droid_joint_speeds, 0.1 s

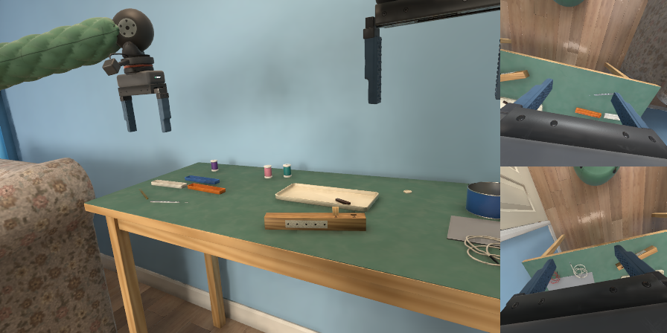R joints 41 53 -40 130 -107 113 -119, 581 -270 303, 0 0 -100, 0 100 0, 110. L joints 50 57 -54 118 72 -100 52, 669 316 250, 0 0 -100, 0 100 0, 110. Torso joints 822. Camera 165 -311 328, 80 55 -24, 55 -83 -9

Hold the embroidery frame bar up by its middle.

[0.00, 0.00, -0.01, 0.00, 0.00, 0.01, 0.00, 0.00, 0.00, -0.01, 0.00, 0.00, 0.01, -0.01, 0.01, 0.00, 0.000]
